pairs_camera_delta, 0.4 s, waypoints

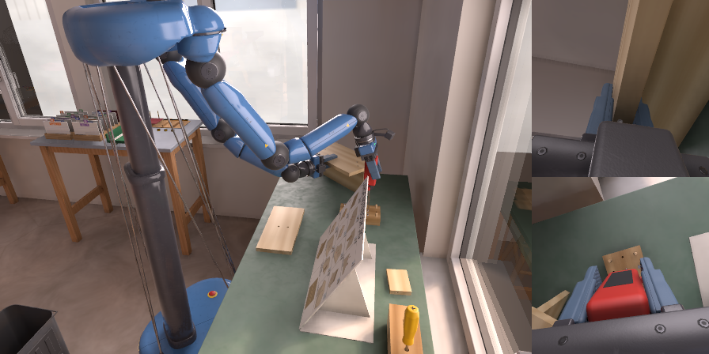R 397 -17 1407, 37 87 31, -34 44 -83, 46. L 290 -75 1680, 85 -27 45, 5 89 45, 19. Base. Camera 1648, -6 -89 -46

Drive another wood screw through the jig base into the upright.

R: position x=+1 y=+9 z=+4 grip=-10 | L: position x=+0 y=-1 z=+0 rotation rx=-0.7 ry=+0.4 rz=-0.5 grip=-19 | base forward=+0 left=+0 turn_left=+0.0
